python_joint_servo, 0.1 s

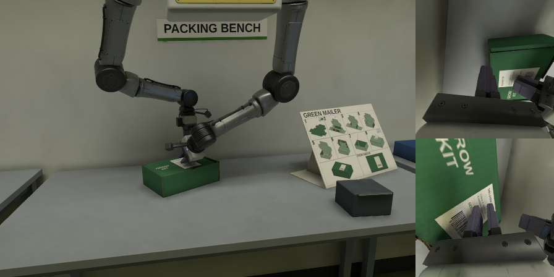R joints 15 6 -100 73 -42 -58 6, 233 105 899, 68 35 -64, 57 29 76, 13. L joints 30 23 -79 89 35 -75 -11, 355 76 948, 0 0 -100, -98 -20 0, 0. Torso joints 679. Base. Camera -887 179 1245, 96 -14 -24, -16 -99 -3
right.servo_j([0.259, 0.097, -1.753, 1.279, -0.727, -1.004, 0.104])
right.gripper.move(0.013)
left.servo_j([0.524, 0.405, -1.386, 1.548, 0.611, -1.308, -0.183])
left.gripper.move(0.000)
torso.move(0.679)
base.move(0.000, 0.000, 0.000)

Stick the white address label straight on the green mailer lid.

right.servo_j([0.263, 0.096, -1.749, 1.284, -0.715, -1.005, 0.092])
right.gripper.move(0.014)
left.servo_j([0.524, 0.406, -1.385, 1.549, 0.611, -1.308, -0.183])
